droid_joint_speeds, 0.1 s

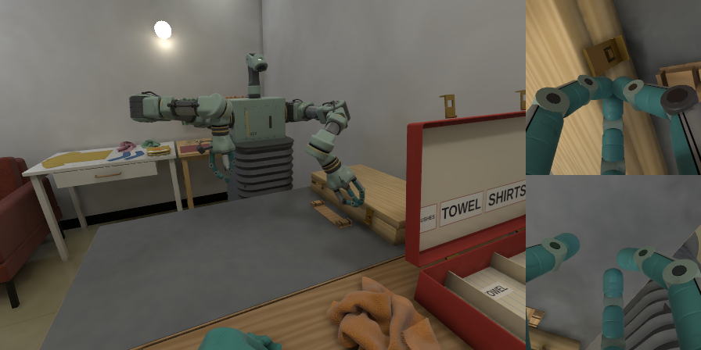R joints 110 54 -102 119 -112 107 29, 424 -263 189, 0 0 -100, -100 0 0, 26, tips 0 -39 147, 11 6 147, -11 6 147. L joints 95 4 -114 61 -139 108 -61, 658 142 103, 26 51 -82, 16 -86 -49, 0, tips 0 8 145, 6 -5 146, -7 -5 146. Torso joints 291. Base. Camera 1248 -411 484, -88 32 -34, 35 94 -3

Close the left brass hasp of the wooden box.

[0.00, 0.00, 0.00, 0.00, 0.00, 0.00, 0.00, 0.82, 0.000, 0.000, 0.000, 0.000, 0.000, 0.000, 0.000, 0.000, 0.000, 0.07, 0.09, -0.01, 0.27, -0.01, 0.07, 0.12, 1.00, 0.000, 0.000, 0.000, 0.000, 0.000, 0.000, 0.000, 0.000, 0.000, 0.000, 0.000, 0.000, 0.00]
